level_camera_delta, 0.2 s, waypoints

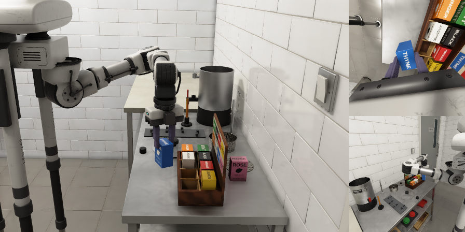R -23 443 983, 0 100 0, 89 0 45, 39. Base. Camera 607, 1 34 94, 100 -2 0

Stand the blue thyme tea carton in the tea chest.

R523486501500519500498 B500499500
